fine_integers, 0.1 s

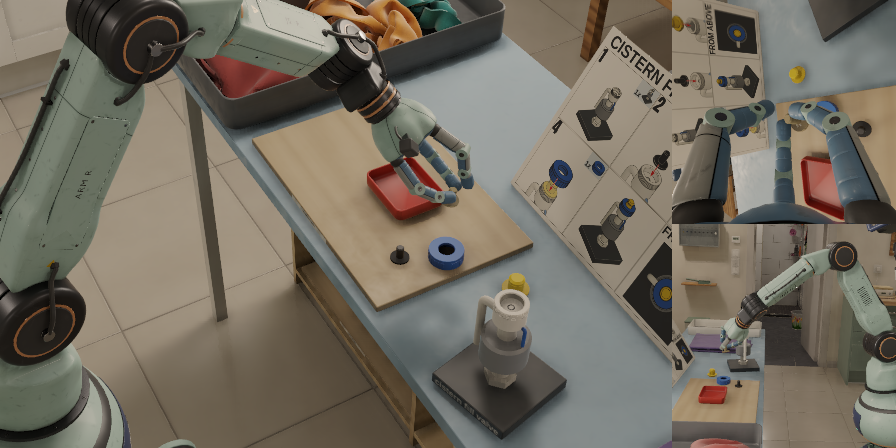R 563 3 168, 49 -50 -71, -53 48 -70, 17, tips 0 -21 147, 12 8 148, -13 7 148. Base. Camera -10 -906 1131, 28 66 -70, 91 -40 -1
56291,273,16752,-10711,24549,-10177,1658,0,-2054,14675,1184,786,14790,-1250,657,14786,0,0,0

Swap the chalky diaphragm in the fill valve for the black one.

57178,5148,15145,-11789,24185,-9310,1287,0,-2022,14665,863,764,14684,-949,615,14624,5,-1,0
